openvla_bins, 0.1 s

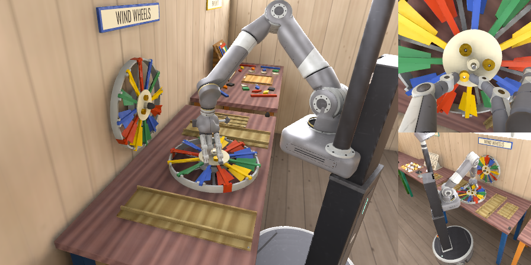R 32 79 1247, -2 90 44, 22 43 -88, 20, tips 0 -24 175, 30 124 157, 0 20 178, -30 124 158. Base. Camera 1520, 2 -89 -46

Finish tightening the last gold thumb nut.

128 127 128 128 147 138 6 128 131 126 128 128 128 128 124 125 128 127 129 128 128 128
